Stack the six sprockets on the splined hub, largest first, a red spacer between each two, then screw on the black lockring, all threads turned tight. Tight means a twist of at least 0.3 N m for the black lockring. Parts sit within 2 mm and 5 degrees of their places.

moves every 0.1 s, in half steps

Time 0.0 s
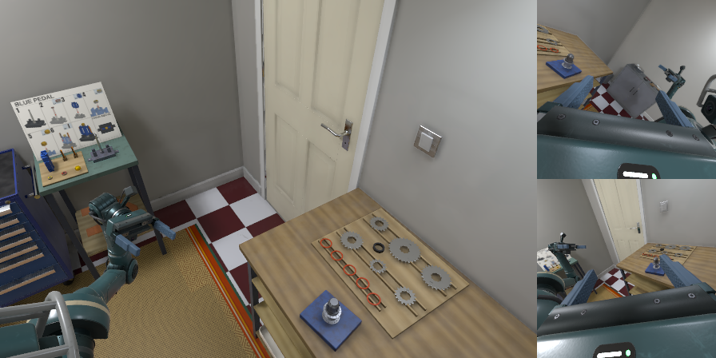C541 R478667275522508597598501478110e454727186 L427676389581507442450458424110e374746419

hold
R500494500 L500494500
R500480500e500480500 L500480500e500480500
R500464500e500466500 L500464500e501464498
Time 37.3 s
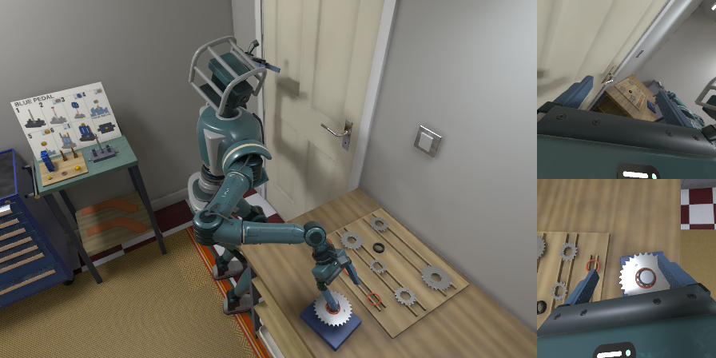C541 R559731386546578457432500427103e456684412 L504662628579507439446458427110e453733660

R599510537497488497500
R597518536497488497500
R595522536499488496500
R596522537499488496500
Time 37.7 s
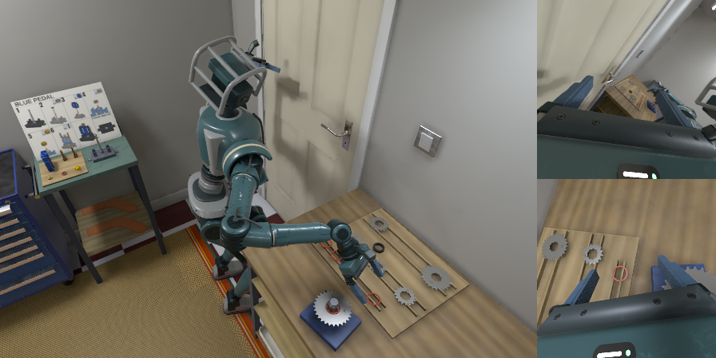C541 R580735394552576461439501421103e475685408 L504662628579507439446458427110e453732660

R596522537499488499500
R596522537499488499500
R596520537497488497500
R595520536497488497500
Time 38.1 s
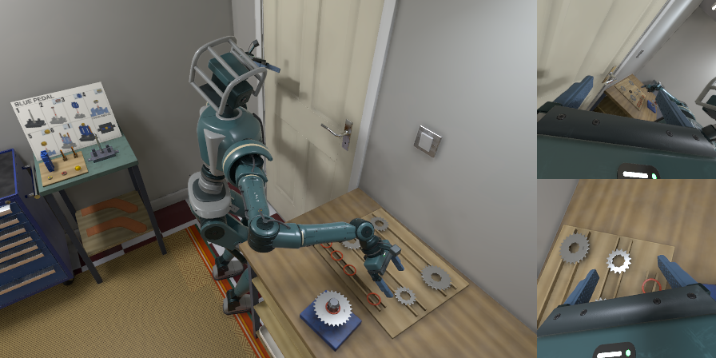C541 R601740402556575465446500416103e495688409 L504662628579507439446458427110e453732660

R596520537497488497500
R596522537497488497500
R593522537499488496500
R592520536499488496500e580512535
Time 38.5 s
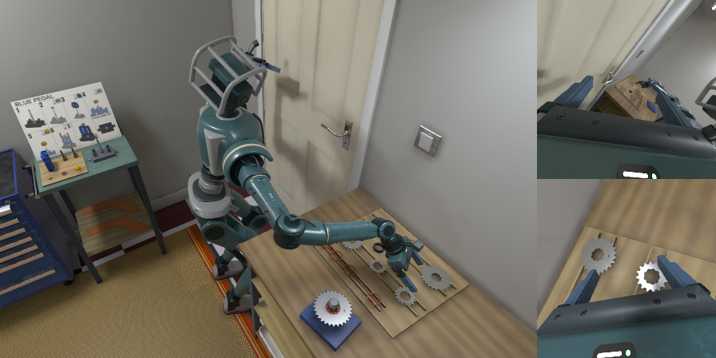C541 R622745410560574469454501411103e514692415 L504662628579507439446458427110e453732660

R595520536497488497500
R593518534497490497500
R575524529499490499500
R557524521499492499500
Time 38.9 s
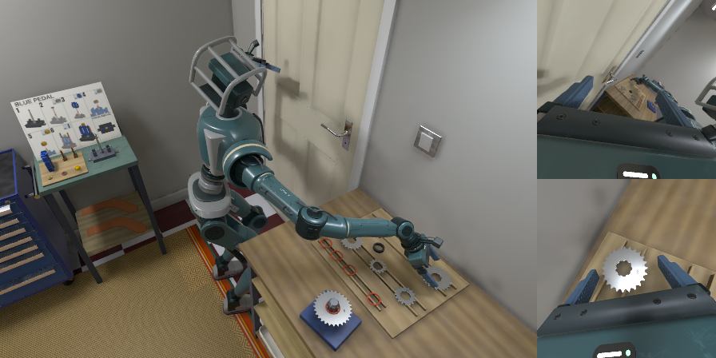C541 R641750418564572473461500408103e531696426 L504662628579507439446458427110e453732660

R533522510
R513518505
R501508499
hold
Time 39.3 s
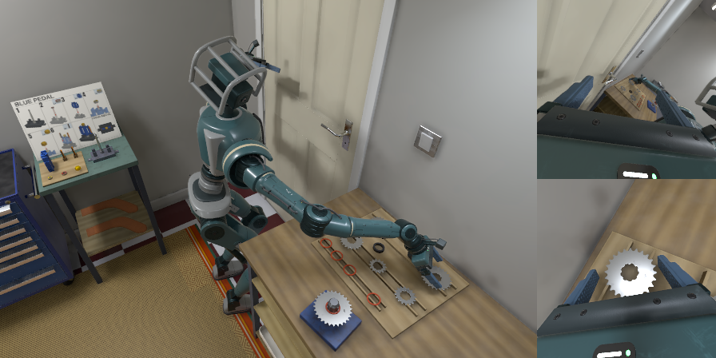C541 R644753419564572474462500408103e535698430 L504662628579507439446458427110e453732660

R500500500
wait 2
R502510496
R503522494499498499500
R503524497
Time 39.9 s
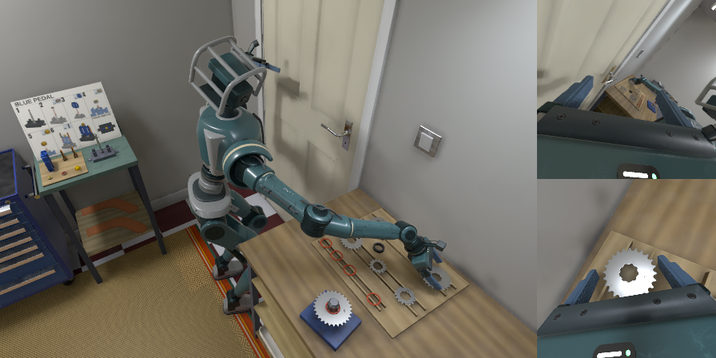C541 R644755418565572474462500407103e536699430 L504662628579507439446458427110e453732660

R500516500
R500506500
hold
hold
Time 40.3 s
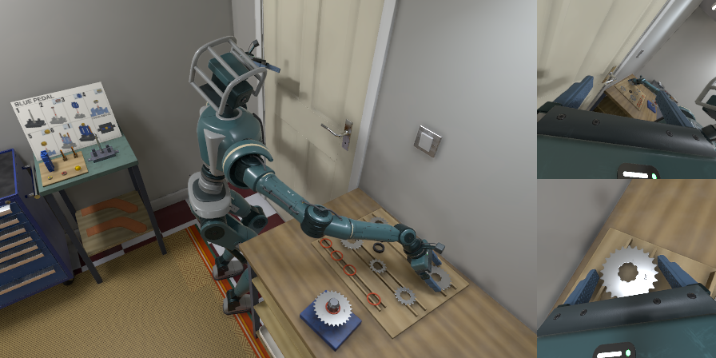C541 R644757418565571474463500407103e536700431 L504662628579507439446458427110e453732660

R500500500500500500488
hold
hold
hold
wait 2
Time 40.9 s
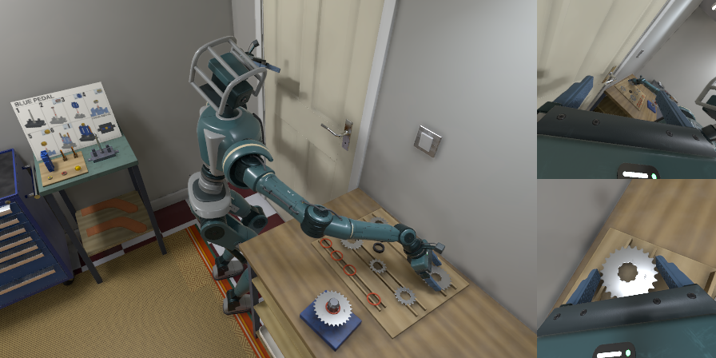C541 R644757418565571474463500407097e536700431 L504662628579507439446458427110e453732660

R500486500
R494470497500502500500
R469460487501506499500
R443458479501512499500
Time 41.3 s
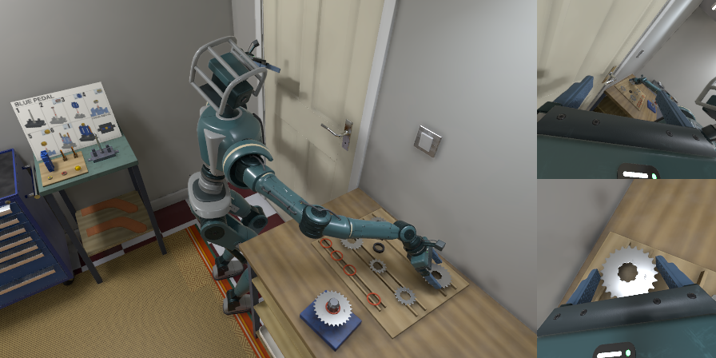C541 R642752417564571473461500408097e533697428 L504662628579507439446458427110e453733660

R419462468500516500500
R405468464500518500500
R397472461500520500500
R397472461500520500500
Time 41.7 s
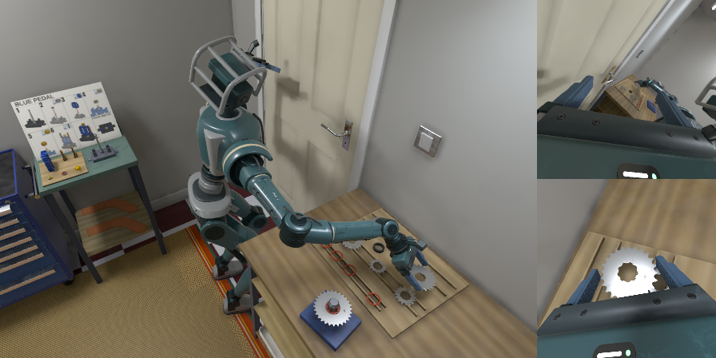C541 R622745409560571464449500414097e516693416 L504662628579507439446458427110e453733660

R397472461501520501500
R397474461501520501500
R397474461500522500500
R399474460500522500500e416488482
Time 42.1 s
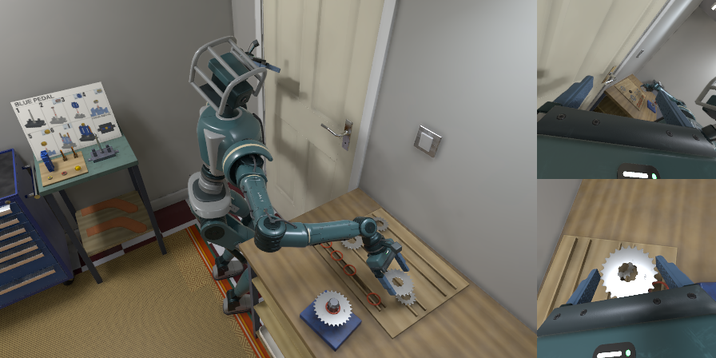C541 R599739401554571455436500423097e497688409 L504662628579507439446458427110e453732660

R397472461500520500500e410496487
R397474461500520500500e411492494
R397476461501520501500e414486500
R396478460501520501500e413490506
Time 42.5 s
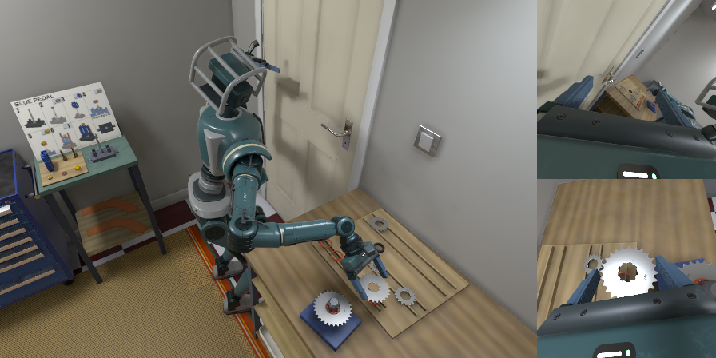C541 R577733392547571448425500433097e478686408 L504662628579507439446458427110e453732660

R394484461500522500500e413490511
R397494461500520500500e417494516
R408498464500518500500
R423502472500516500500
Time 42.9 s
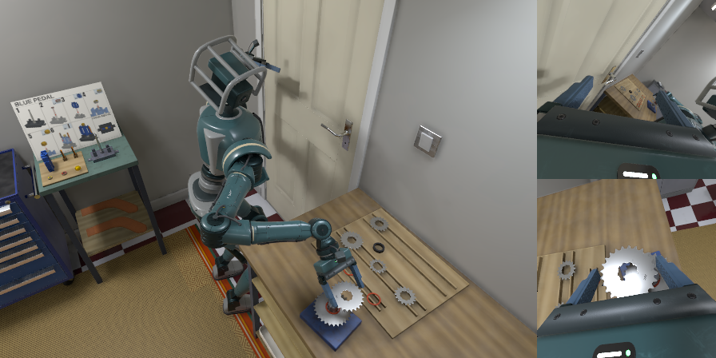C541 R555731384539571442416501445097e459685411 L504662628579507439446458427110e453732660

R450504483500510500500
R475504490500504500500
R490504495
hold
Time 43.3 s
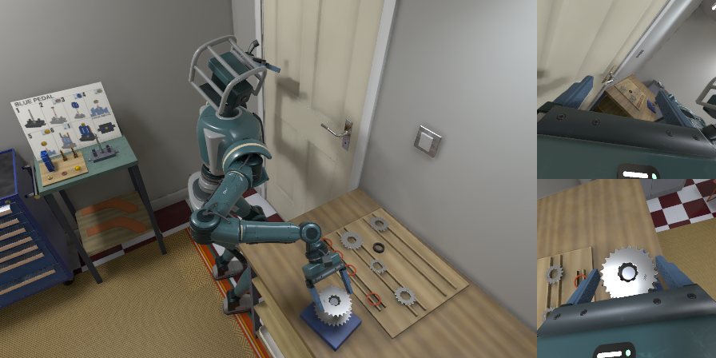C541 R548732381536571440414501449097e453684413 L504662628579507439446458427110e453733660

hold
hold
hold
R501500501499502501500
R501504501
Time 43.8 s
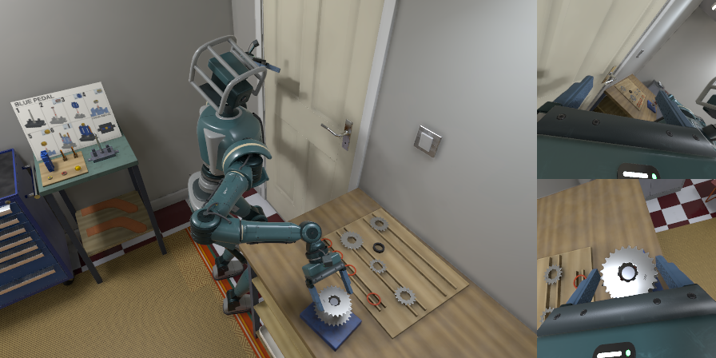C541 R548732381535571439413500450097e454684413 L504662628579507439446458427110e453732660

R500508500499500501500
R500510500
R500510500
R500510500
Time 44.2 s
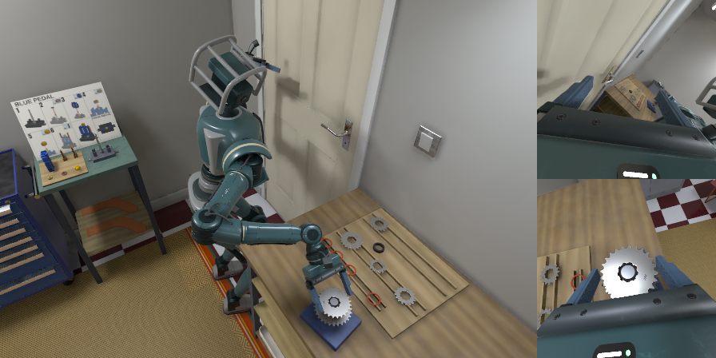C541 R548734381535571439413499450097e454684413 L504662628579507439446458427110e453732660

R499512501
R499512501
R500510500
R500510500
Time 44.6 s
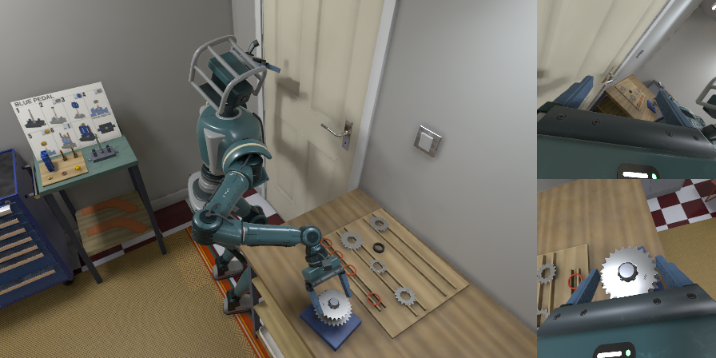C541 R547737381535571439413499450097e455684413 L504662628579507439446458427110e453732660

R500510500
R501510501
R501510501
R500510500
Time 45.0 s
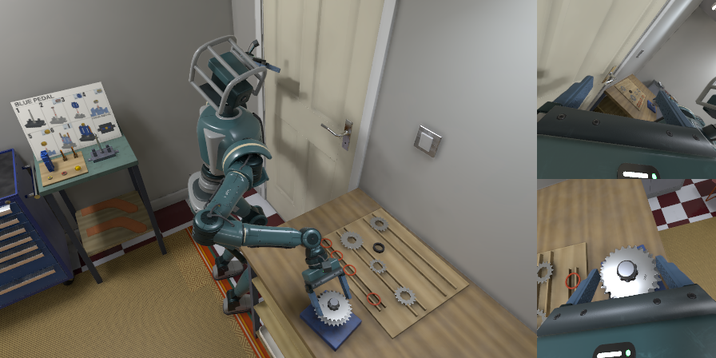C541 R548740381535571439413499450097e455685412 L504662628579507439446458427110e453732660

R500510500
R499510501
R499506501
hold
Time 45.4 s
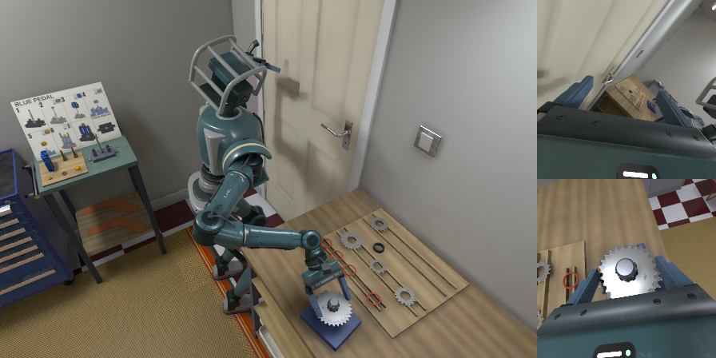C541 R547741381535571439413499450097e455685412 L504662628579507439446458427110e453732660

hold
R500500500500500500510
R500500500500500500507
hold
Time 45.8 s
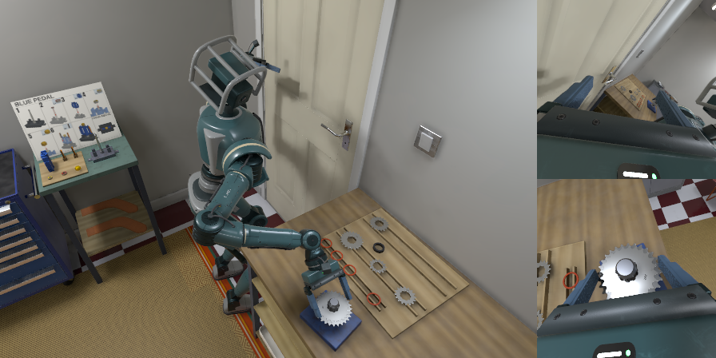C541 R548741381535571439413499450104e455685412 L504662628579507439446458427110e453732660

hold
R500494500
R500484500
R500472500
R500458500e497500503
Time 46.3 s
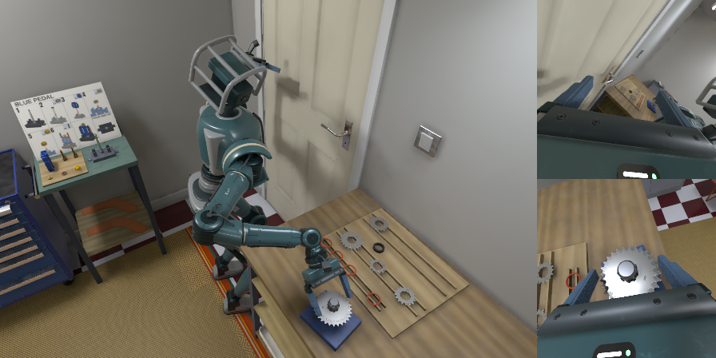C541 R548738381535571439413499450104e455684412 L504662628579507439446458427110e453733660

R500458500
R500468500
R500482500
hold
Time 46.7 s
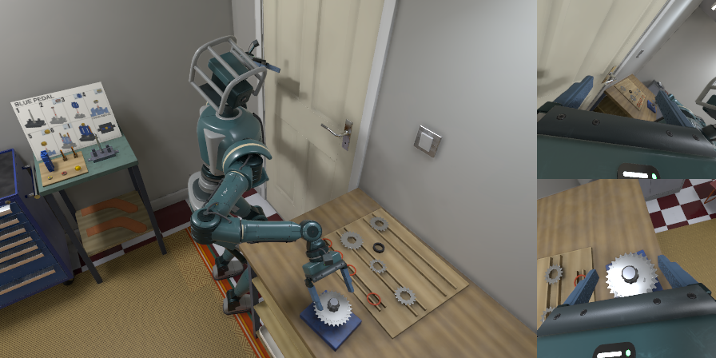C541 R548731382535571439413499450104e454684413 L504662628579507439446458427110e453732660

hold
hold
R517498506501498501460
R538498515501494501460
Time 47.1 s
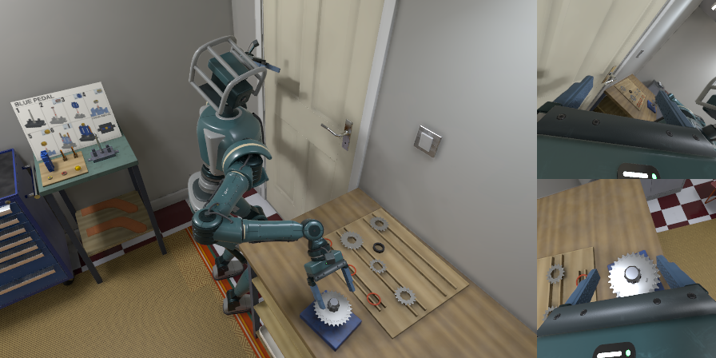C541 R550730383535572440414499449095e455684412 L504662628579507439446458427110e453732660

R563506524503490503460
R581514532504486502460
R589530535504486502468
R589546535506486503500e586516487
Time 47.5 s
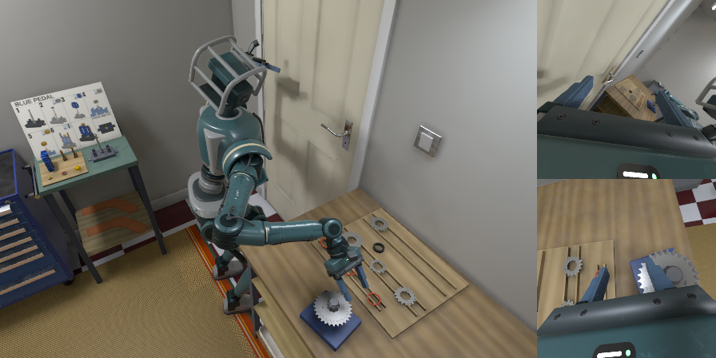C541 R568735390539574446420499441059e470684409 L504662628579507439446458427110e453732660

R586558535506486503500e588518493
R578562532504486502500e582514498
R562560527501488501500e565512500
R544552519501492501500
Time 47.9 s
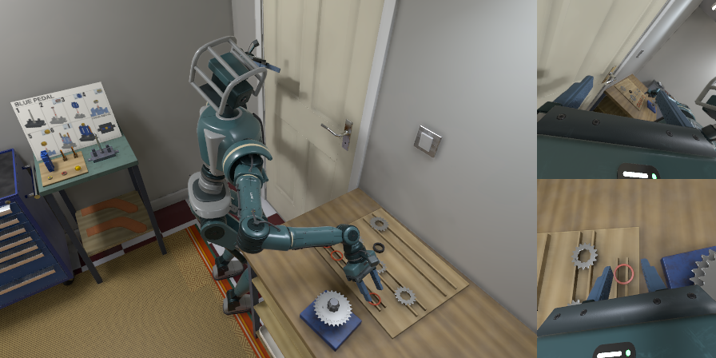C541 R583748396542576451425499433050e487688408 L504662628579507439446458427110e453732660

R524536511
R507522505
hold
hold
hold
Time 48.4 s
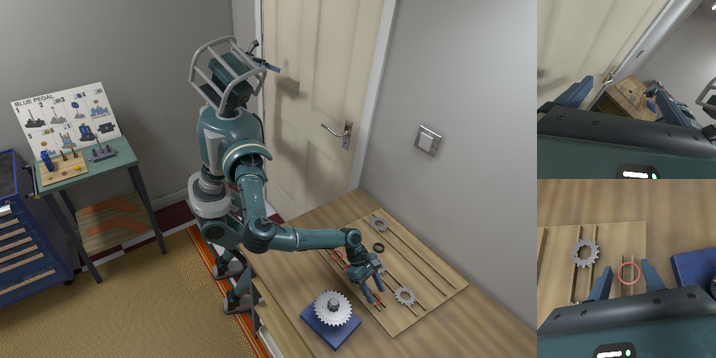C541 R585752397543577452426499433050e492689408 L504662628579507439446458427110e453733660

hold
hold
R501512499501498499500
R500522497
R499522499
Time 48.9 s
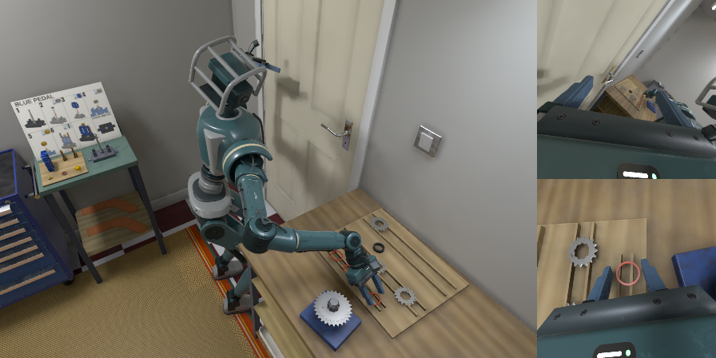C541 R585755396543577453426500432050e492689408 L504662628579507439446458427110e453733660

R500516500
hold
hold
hold
R500500500500500500491
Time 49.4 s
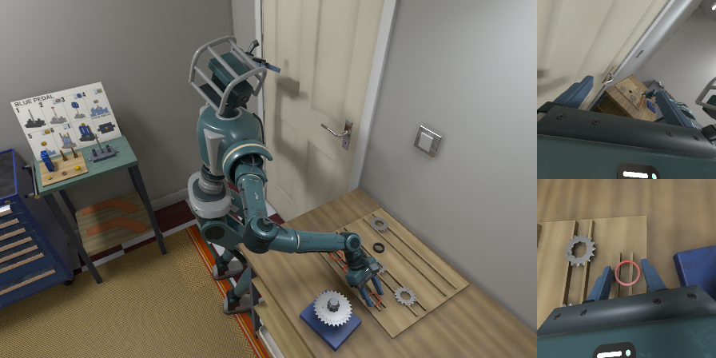C541 R585757396543577453426500432050e492689408 L504662628579507439446458427110e453732660

hold
hold
hold
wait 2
R500488500
